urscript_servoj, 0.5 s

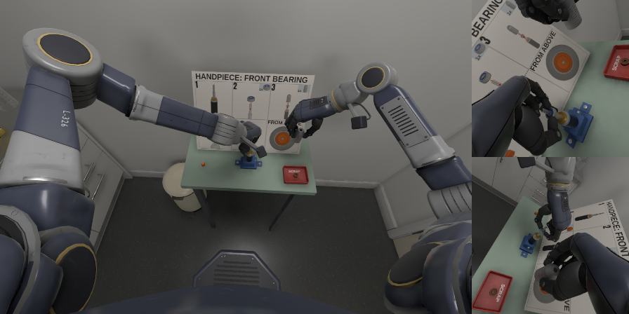R joints 50 63 -71 83 90 -82 -54, 499 -179 199, 0 0 -100, 17 98 0, 19, tips 15 30 124, 22 64 125, 4 64 124, -12 60 122, -27 61 109. L joints 12 93 -126 90 44 -34 77, 502 -27 110, 3 1 -100, -81 58 -2, 6, tips 19 -32 106, 18 -61 108, 6 -45 63, -10 -43 56, -22 -42 51. Torso joints 697. Base. Head 3 58. Camera 103 2 693, 52 3 -85, 5 -100 0
servoj([0.8814, 1.1066, -1.2353, 1.4488, 1.5768, -1.4299, -0.9457]) # right
rq_move(205) # right
set_thumb([0.015, 0.030, 0.124]) # right
set_index([0.022, 0.064, 0.125]) # right
set_middle([0.004, 0.064, 0.124]) # right
set_ring([-0.012, 0.060, 0.122]) # right
set_little([-0.027, 0.061, 0.109]) # right
servoj([0.2127, 1.6218, -2.2028, 1.5753, 0.7750, -0.5897, 1.3430]) # left
rq_move(239) # left
set_thumb([0.019, -0.032, 0.106]) # left
set_index([0.018, -0.061, 0.108]) # left
set_middle([0.006, -0.045, 0.063]) # left
set_ring([-0.010, -0.043, 0.056]) # left
set_little([-0.022, -0.042, 0.051]) # left
set_torso([0.697])
set_base([0.000, 0.000, 0.0000])
set_head([0.0479, 1.0185])

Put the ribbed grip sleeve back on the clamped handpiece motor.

servoj([0.8812, 1.1055, -1.2363, 1.4481, 1.5759, -1.4290, -0.9467]) # right
rq_move(244) # right
set_thumb([0.016, 0.045, 0.120]) # right
set_index([0.021, 0.055, 0.122]) # right
set_middle([0.004, 0.058, 0.122]) # right
servoj([0.2136, 1.6118, -2.2036, 1.5705, 0.7638, -0.5896, 1.3463]) # left
rq_move(255) # left
set_thumb([0.018, -0.033, 0.106]) # left
set_index([0.018, -0.058, 0.107]) # left
set_little([-0.021, -0.042, 0.051]) # left
set_base([0.000, 0.000, -0.0001])
